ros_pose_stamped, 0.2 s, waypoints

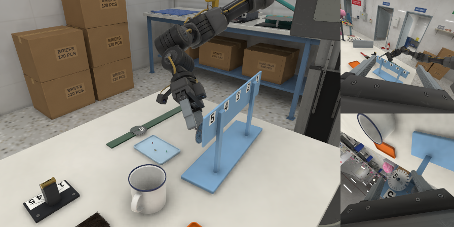R 745 -215 151, 53 64 -55, -72 0 -70, 74. L 480 145 435, 38 -92 -7, -92 -38 7, 110. Camera 1214 56 496, -70 -53 -49, -59 81 -2
right_pose: {position: {x: 0.7448, y: -0.2146, z: 0.1510}, orientation: {x: -0.707, y: 0.524, z: -0.024, w: 0.474}}
right_gripper: {position: 0.0743}
left_pose: {position: {x: 0.4804, y: 0.1450, z: 0.4348}, orientation: {x: 0.621, y: -0.387, z: 0.552, w: 0.400}}
left_gripper: {position: 0.1100}

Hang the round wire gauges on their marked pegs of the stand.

right_pose: {position: {x: 0.7438, y: -0.2321, z: 0.1514}, orientation: {x: -0.707, y: 0.524, z: -0.024, w: 0.474}}
left_pose: {position: {x: 0.4802, y: 0.1449, z: 0.4350}, orientation: {x: 0.621, y: -0.387, z: 0.552, w: 0.400}}
